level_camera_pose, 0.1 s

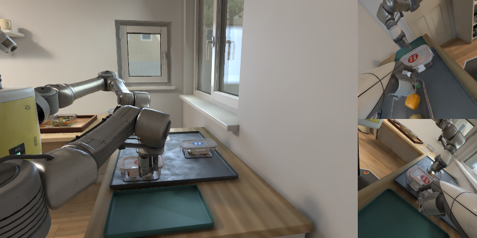R -100 347 638, 1 100 -3, -22 3 97, 0, tips 27 85 102, 31 115 132, 5 44 70, -11 40 63. L -162 347 920, -4 100 2, -34 -3 94, 0, tips 27 -86 102, 31 -114 132, 6 -43 70, -11 -40 64. Base. Camera 402, 0 22 98, 100 0 0
R475587410501600497478503597000t500500500i500500500m500500500r500500500 L460587480496600502466497594000t500500500i500500500m500500500r500500500 B500500500

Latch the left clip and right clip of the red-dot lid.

R474588414500600506478495597000t500501500i500504499m500500499 L460588476498600494465505594000i501496499m501500499
